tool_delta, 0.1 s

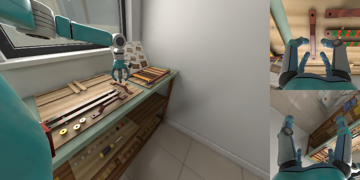R 291 -63 144, 0 100 0, -74 0 67, 126, tips 0 -73 123, 72 0 123, 0 72 123, -72 0 123. L -90 245 524, -1 100 0, 6 0 -100, 46, tips 0 29 123, 30 0 123, 0 -30 124, -30 0 123. Base. Head 42 32. Camera 331, 0 53 85, 100 0 0

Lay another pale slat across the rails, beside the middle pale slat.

R499500500 L500500500500500500501t500500501i500500500m500500500r500500500 B500500500
